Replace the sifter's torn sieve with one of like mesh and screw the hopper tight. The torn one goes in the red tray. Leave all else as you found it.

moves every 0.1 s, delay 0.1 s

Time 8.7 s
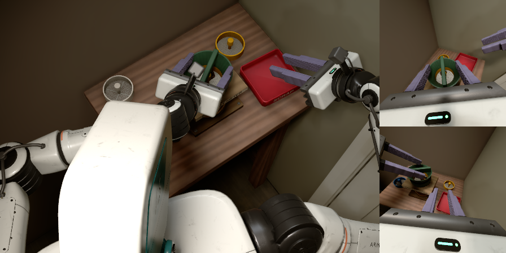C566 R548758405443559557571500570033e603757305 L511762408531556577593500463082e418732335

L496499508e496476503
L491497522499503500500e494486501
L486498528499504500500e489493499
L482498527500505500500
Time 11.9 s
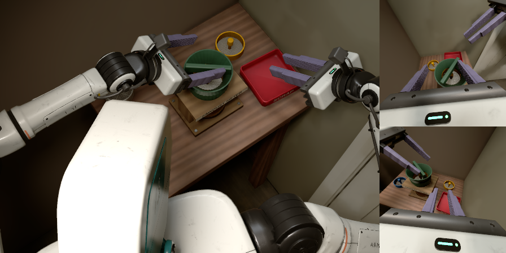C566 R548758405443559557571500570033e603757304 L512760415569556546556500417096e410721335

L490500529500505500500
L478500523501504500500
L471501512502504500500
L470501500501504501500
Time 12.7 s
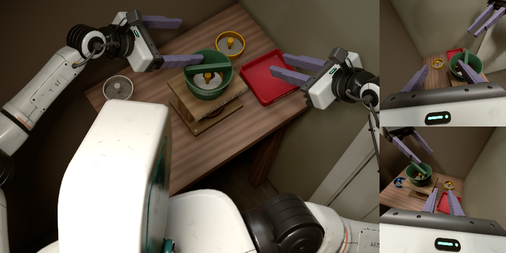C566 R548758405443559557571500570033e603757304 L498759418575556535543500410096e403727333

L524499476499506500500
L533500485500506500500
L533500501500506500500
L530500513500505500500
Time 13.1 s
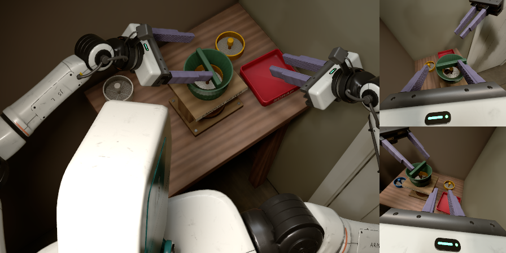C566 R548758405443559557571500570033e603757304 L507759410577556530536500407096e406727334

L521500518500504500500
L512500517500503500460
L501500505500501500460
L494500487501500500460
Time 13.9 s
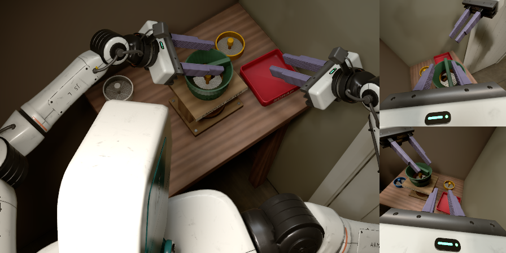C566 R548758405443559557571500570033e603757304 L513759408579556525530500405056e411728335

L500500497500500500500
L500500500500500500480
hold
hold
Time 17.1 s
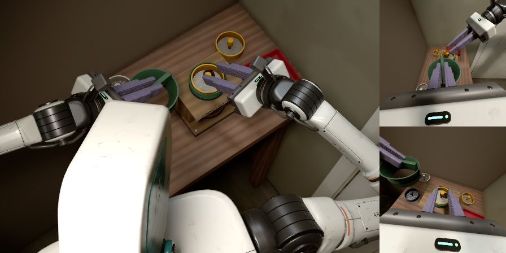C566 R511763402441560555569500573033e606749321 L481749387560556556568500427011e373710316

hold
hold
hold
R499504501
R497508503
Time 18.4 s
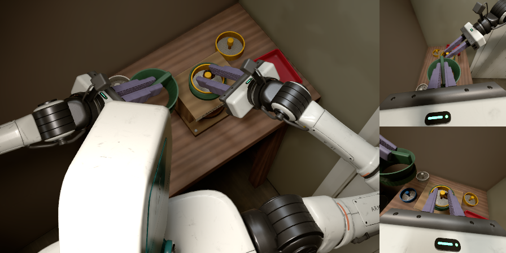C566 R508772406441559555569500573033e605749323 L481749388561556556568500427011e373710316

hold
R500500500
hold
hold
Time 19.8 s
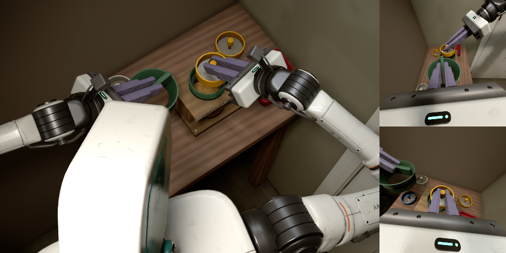C566 R514760408443560557571500570015e606746325 L481749388561556556568500427011e373710316

R543503519500509500500
R546509520500511499500
R545514520500511499500
R542521519501512500500e496512482
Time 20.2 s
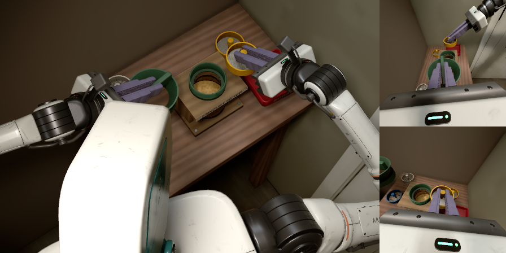C566 R533764417452560564580500559015e605753317 L481749388561556556568500427011e373710316

R538529516501512500500
R531537513500511499500
R524541510500510499500
R517539507500509500500
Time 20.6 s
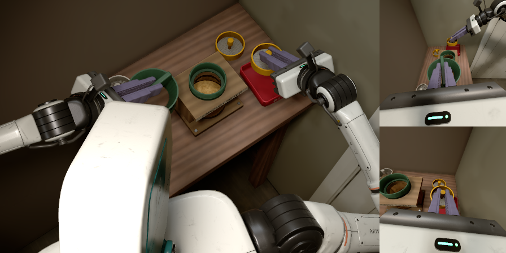C566 R547779423464560572589500545015e602759309 L481749388561556556568500427011e373710316

R510533504500507500500
R505523502500505500500
R503514501500503500500
R501506501
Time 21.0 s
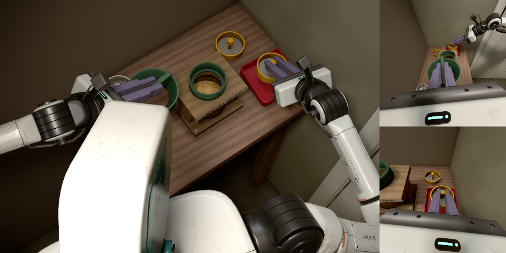C566 R550790424469559574592500538015e598764306 L481749388561556556568500427011e373710316

hold
R500500500
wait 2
R499504501
R498508503
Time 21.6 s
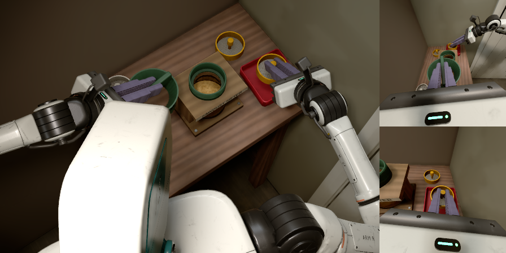C566 R550791425469559574593500538015e598765306 L481749388561556556568500427011e373710316

R498514504
R497519505
R497517503
R499511501500500499519
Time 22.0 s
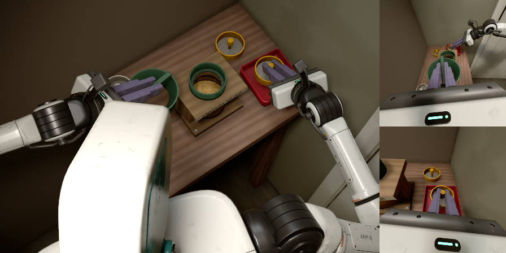C566 R549797427469559574593500538015e596767306 L481749388561556556568500427011e373710316

R500505500
hold
R501501500
hold
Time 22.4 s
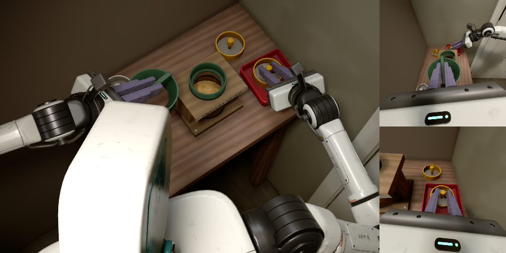C566 R549799427470560574593500538034e595768307 L481749388561556556568500427011e373710316

hold
hold
hold
R500495498
R500488497
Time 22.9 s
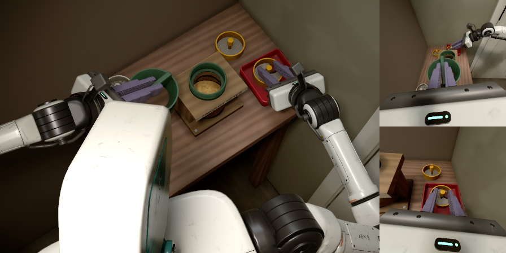C566 R549799426470560574593500538034e596767306 L481749388561556556568500427011e373710316

R500480498500499500500
R496475500500497500500e510487508
R488480509499493500500
R478489518498489499500
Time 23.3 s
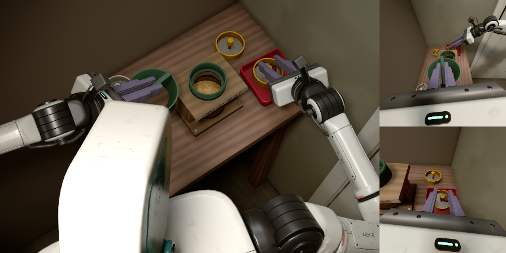C566 R548790426467560573591500541034e598764308 L481749387561556556568500427011e373710316

R470498526497486499500
R466503529497484499500
R469505528498484498500
R474505524499487498500
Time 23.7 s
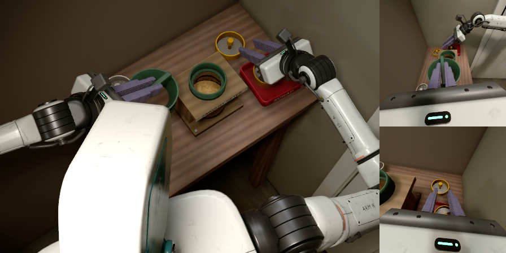C566 R533790439453564560579500562034e598756331 L481749388560556556568500427011e373710316

R481503517499491499500
R488502509499494500500
R495501504
R498501502
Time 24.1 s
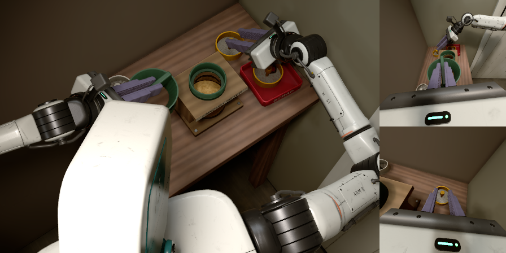C566 R527791444448566554572500569034e593757339 L481749388561556556568500427011e373710316

R499500501
hold
hold
R499504501500499500500
R498509503
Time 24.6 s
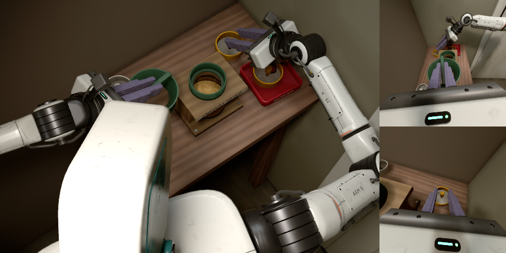C566 R527791444448565555572500569034e592757339 L481749388561556556568500427011e373710316

R496515506
R494519507
R495516506
R497511504
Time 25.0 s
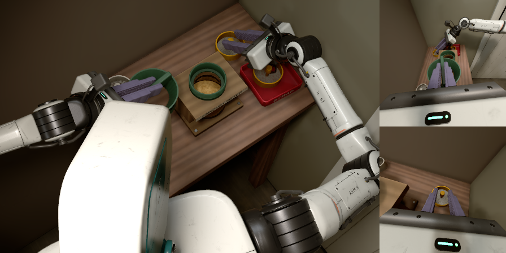C566 R525798447447566554572500570034e588760341 L481749388561556556568500427011e373710316

R498505502
hold
hold
R500500500500500500467
hold
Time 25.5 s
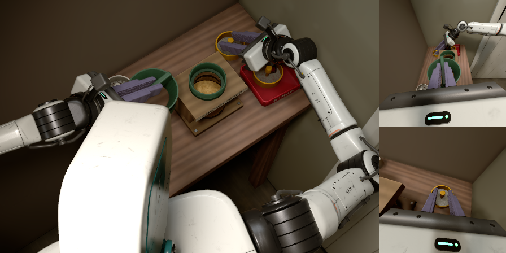C566 R524800448447565554572500570034e588761341 L481749388561556556568500427011e373710316

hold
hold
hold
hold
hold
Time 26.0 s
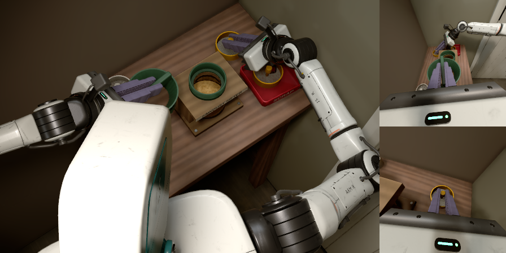C566 R524800448447565554572500570015e588761341 L481749388561556556568500427011e373710316

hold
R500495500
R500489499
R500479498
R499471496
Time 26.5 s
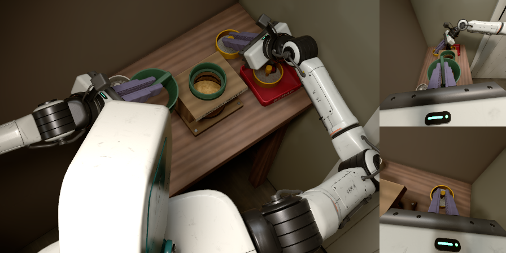C566 R524795447447565554572500570015e589759342 L481749388561556556568500427011e373710316

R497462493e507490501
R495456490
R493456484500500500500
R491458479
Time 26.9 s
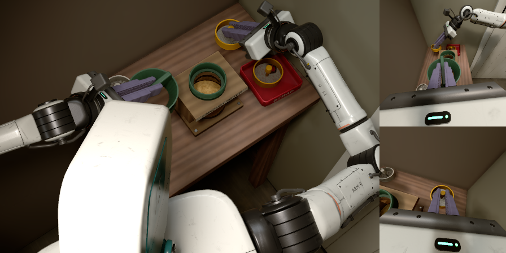C566 R522777443448565555572500569015e593753342 L481749388561556556568500427011e373710316

R489463473
R486469467
R484477462
R483483459
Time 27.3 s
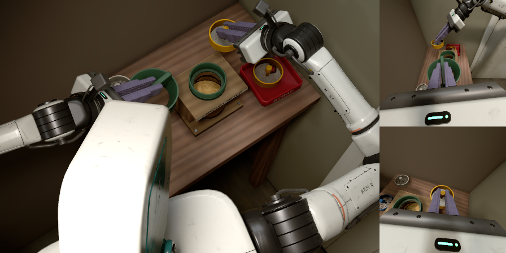C566 R517763428448565555572499569015e599747339 L481749388561556556568500427011e373710316

R482489457e507500488
R483495457
R485501464
R488506473
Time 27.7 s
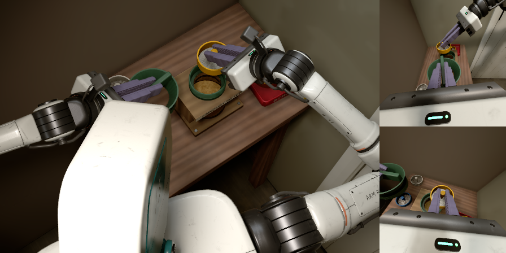C566 R510760410448565555572500569015e601748334 L481749387561556556568500427011e373710316

R493509484
R498510493
R500506498
hold
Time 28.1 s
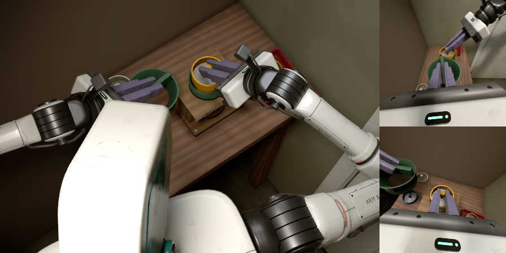C566 R508764406447565554572500570015e601750331 L481749388561556556568500427011e373710316

hold
R499504501
R499507501
R500509500
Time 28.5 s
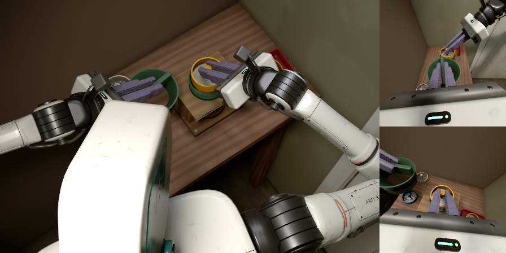C566 R508765406447565554572500570015e601751331 L481749388561556556568500427011e373710316

R500511500
R500511500
R500511500
R500509500
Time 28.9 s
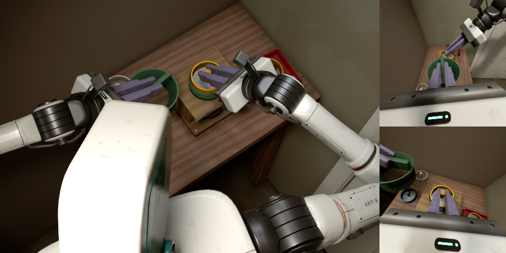C566 R508770406447565554572500570015e600753329 L481749388561556556568500427011e373710316

R500507500500500500519
R500504500
hold
hold
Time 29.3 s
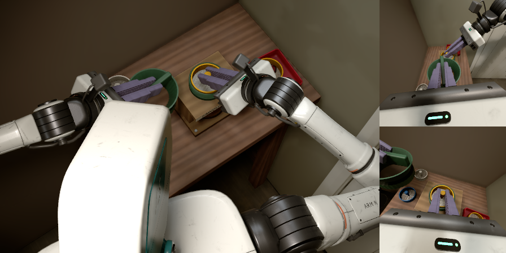C566 R508772406447565554572500570025e600754328 L481749387561556556568500427011e373710316

hold
hold
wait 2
R501494499
R503487498
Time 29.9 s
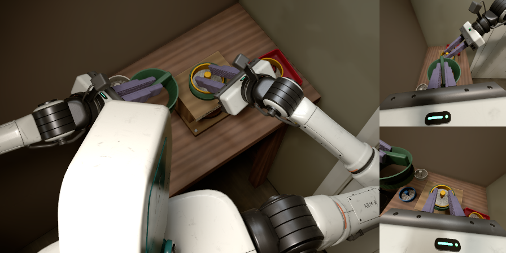C566 R508771406447565554572500570034e600754328 L481749388561556556568500427011e373710316

R508478498 L504499503
R516471499500500500537 L510499506
R529471505 L519499511e517498514
R540474512 L527499517e525496519
